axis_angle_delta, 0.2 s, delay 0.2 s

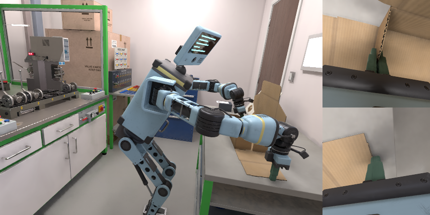R 602 -414 12, -1 -1 -100, 2 -100 1, 0. L 580 143 71, 36 1 -93, 2 -100 0, 2. Base. Camera 252 -1210 485, -18 95 -26, 98 21 6

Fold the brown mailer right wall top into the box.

right position: 0.2 0.6 0.7; rotation: 0.90 0.17 0.40 0.7; gripper: 0.0
left position: 0.0 0.0 -1.1; rotation: -0.14 0.95 -0.29 1.1; gripper: 0.0
base: 0.0 0.0 0.0
